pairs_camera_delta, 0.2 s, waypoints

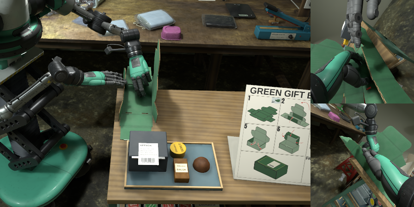R -207 -41 1249, 20 65 73, 84 -50 21, 25, tips 56 104 74, 27 143 97, 5 144 111, -17 142 101, -40 122 85. L -55 -58 1319, 28 75 59, -6 -60 80, 49, tips 15 -15 124, 24 -78 126, 6 -79 125, -10 -40 66, -22 -39 60. Base. Camera 1639, 6 -77 -64

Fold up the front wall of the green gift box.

R: position x=+22 y=-16 z=-26 rotation rx=+0.4 ry=+1.3 rz=+1.2 grip=+4 thumb thumb_x=+1 thumb_y=+0 thumb_z=+0 index index_x=+0 index_y=-1 index_z=+0 middle middle_x=+0 middle_y=+9 middle_z=-9 ring ring_x=+0 ring_y=+2 ring_z=-4 little little_x=+1 little_y=+0 little_z=+1 | L: position x=+0 y=+12 z=+14 rotation rx=+2.2 ry=-0.4 rz=+0.6 grip=+2 thumb thumb_x=+1 thumb_y=-1 thumb_z=+0 index index_x=+3 index_y=-5 index_z=+1 ring ring_x=+0 ring_y=+0 ring_z=+1 little little_x=+0 little_y=+0 little_z=-2 | base forward=+0 left=+1 turn_left=+0.0
